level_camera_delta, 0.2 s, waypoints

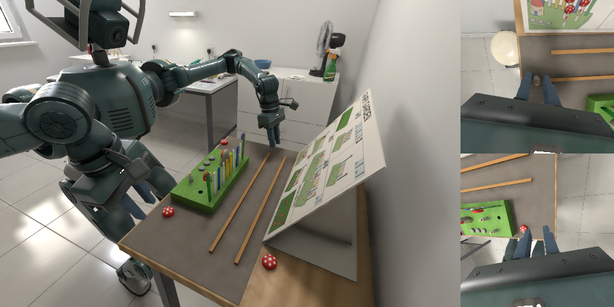R -162 300 286, 20 96 18, -28 24 -93, 24. L 169 395 698, 20 96 -17, -65 0 -76, 23. Base. Camera 432, 0 54 84, 100 0 0

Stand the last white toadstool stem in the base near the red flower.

L500500500500500500478
